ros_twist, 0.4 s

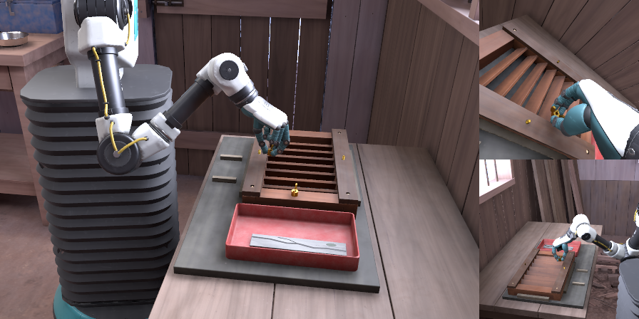R 418 -319 104, 1 0 -100, 97 -25 1, 6, tips 15 36 124, 24 58 125, 6 57 125, -10 43 56, -22 42 51. Base. Camera 247 -1334 603, 9 88 -46, 100 -9 1

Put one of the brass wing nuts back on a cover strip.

twist: {linear: {x: -0.042, y: 0.074, z: 0.000}, angular: {x: -0.01, y: -0.01, z: 0.06}}
gripper: {position: 0.000}
thumb: {thumb_x: -0.003, thumb_y: -0.004, thumb_z: 0.000}
index: {index_x: 0.000, index_y: 0.000, index_z: 0.000}
middle: {middle_x: 0.000, middle_y: 0.000, middle_z: 0.000}
ring: {ring_x: 0.000, ring_y: 0.000, ring_z: 0.000}
little: {little_x: 0.000, little_y: 0.000, little_z: 0.000}
cmd_vel: {linear: {x: 0.000, y: 0.000}, angular: {z: 0.000}}
